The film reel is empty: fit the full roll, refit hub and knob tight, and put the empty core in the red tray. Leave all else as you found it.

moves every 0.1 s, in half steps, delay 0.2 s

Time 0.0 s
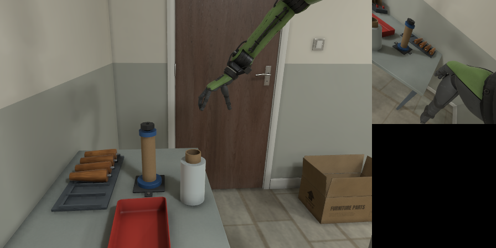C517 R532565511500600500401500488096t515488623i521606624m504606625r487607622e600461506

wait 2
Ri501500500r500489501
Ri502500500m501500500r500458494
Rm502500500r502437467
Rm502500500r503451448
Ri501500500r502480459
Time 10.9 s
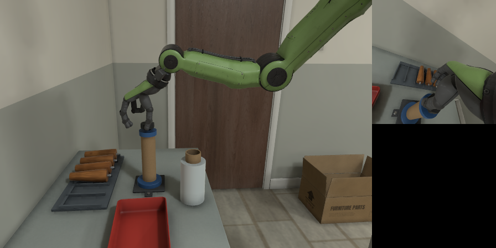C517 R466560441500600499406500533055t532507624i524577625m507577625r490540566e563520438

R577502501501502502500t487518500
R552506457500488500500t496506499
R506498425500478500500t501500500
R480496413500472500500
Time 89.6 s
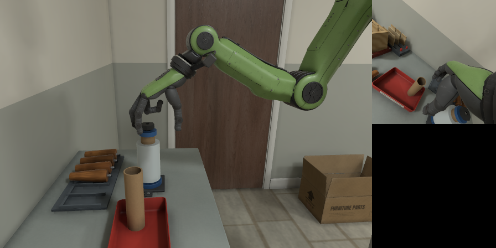C517 R485549398500600500402500482076t515501625i524592625m507592625r490540566e574529414

hold
hold
hold
hold
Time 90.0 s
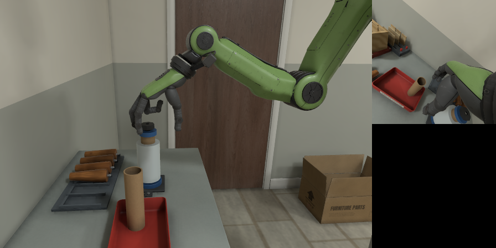C517 R485549398500600500402500482076t515501625i524592625m507592625r490540566e574529414

hold
hold
hold
hold
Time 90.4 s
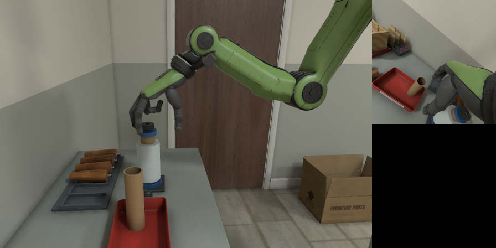C517 R485549398500600500402500482076t515501625i524592625m507592625r490540566e574529414

done
